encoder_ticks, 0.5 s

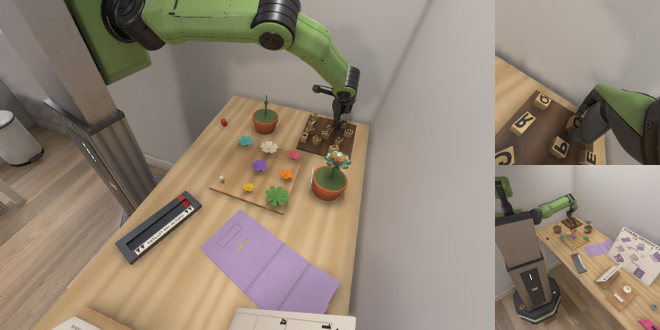R joints -53 106 65 24 98, 448 -627 39, 1 -9 -100, 99 11 0, 10, tips 15 30 124, 15 66 125, 6 44 66, -10 41 59. Torso joints 630. Base. Camera -318 -768 565, 55 39 -74, 58 -81 -1
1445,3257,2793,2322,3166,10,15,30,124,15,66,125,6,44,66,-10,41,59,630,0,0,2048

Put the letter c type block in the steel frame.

1445,3257,2794,2320,3166,0,16,37,122,16,59,124,6,45,64,-10,42,58,687,0,0,2048
